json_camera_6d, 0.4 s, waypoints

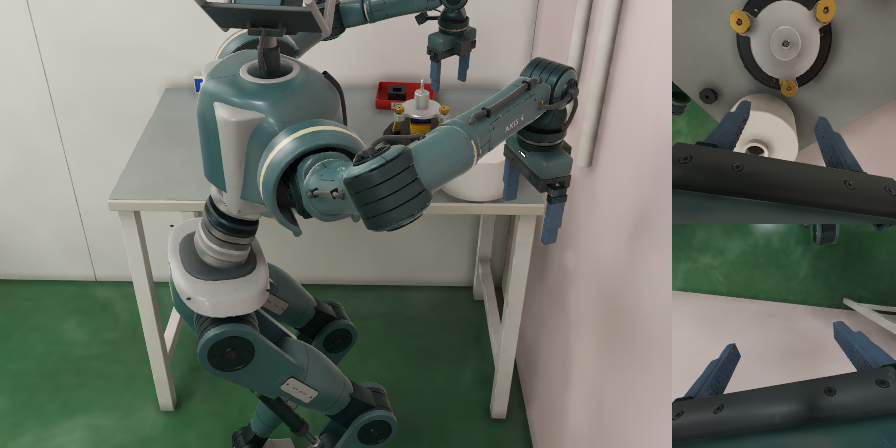R 287 -16 1171, 2 82 57, -29 -54 79, 110. L 263 -334 1834, 1 82 58, 79 -36 49, 76. Base. Camera 977, -2 -82 -57
{"right": {"position": [0.287, -0.016, 1.171], "rotation": [-0.957, 0.181, -0.227, -0.289, -0.543, 0.788], "gripper": 0.110}, "left": {"position": [0.263, -0.334, 1.834], "rotation": [-0.607, -0.454, 0.652, 0.795, -0.360, 0.489], "gripper": 0.076}, "base": [0.000, 0.000, 0.000]}

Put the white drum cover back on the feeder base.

{"right": {"position": [0.287, -0.017, 1.171], "rotation": [-0.957, 0.181, -0.227, -0.289, -0.543, 0.788], "gripper": 0.110}, "left": {"position": [0.297, -0.275, 1.792], "rotation": [-0.994, -0.043, 0.096, 0.103, -0.576, 0.811], "gripper": 0.076}, "base": [0.000, 0.000, 0.000]}
